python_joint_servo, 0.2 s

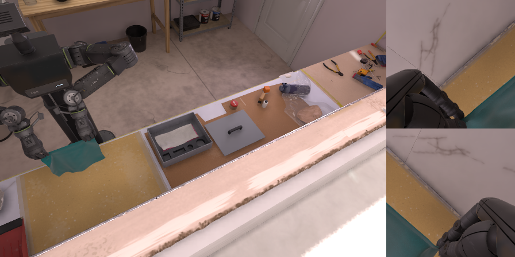R joints 119 38 -112 119 71 -68 86, 502 -88 326, 0 3 -100, 100 4 0, 0, tips 12 37 105, 19 41 105, 5 36 105, -11 38 102, -24 40 92. L joints 117 39 -110 119 70 -69 85, 503 85 327, 0 -3 -100, -100 3 0, 0, tips 14 -30 106, 19 -42 105, 2 -38 106, -11 -38 102, -24 -40 92. Torso joints 837. Base. Camera 1184 183 1248, -46 33 -83, 49 87 7
right.servo_j([2.079, 0.657, -1.954, 2.084, 1.234, -1.181, 1.498])
right.gripper.move(0.000)
right.move_thumb(0.012, 0.037, 0.105)
right.move_index(0.019, 0.041, 0.105)
right.move_middle(0.005, 0.036, 0.105)
right.move_ring(-0.011, 0.038, 0.102)
right.move_little(-0.024, 0.040, 0.092)
left.servo_j([2.041, 0.673, -1.912, 2.083, 1.220, -1.208, 1.485])
left.gripper.move(0.000)
left.move_thumb(0.014, -0.030, 0.106)
left.move_index(0.019, -0.042, 0.105)
left.move_middle(0.002, -0.038, 0.106)
left.move_ring(-0.011, -0.038, 0.102)
left.move_little(-0.024, -0.040, 0.092)
torso.move(0.837)
base.move(0.000, 0.000, 0.000)

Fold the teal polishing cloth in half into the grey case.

right.servo_j([2.079, 0.655, -1.954, 2.084, 1.234, -1.182, 1.497])
right.move_thumb(0.014, 0.055, 0.098)
right.move_index(0.016, 0.031, 0.101)
right.move_middle(0.004, 0.033, 0.103)
right.move_ring(-0.011, 0.039, 0.102)
left.servo_j([2.041, 0.676, -1.913, 2.084, 1.219, -1.207, 1.483])
left.move_thumb(0.015, -0.051, 0.098)
left.move_index(0.016, -0.030, 0.101)
left.move_middle(0.004, -0.034, 0.102)
left.move_little(-0.023, -0.041, 0.092)
base.move(-0.002, 0.051, 0.003)
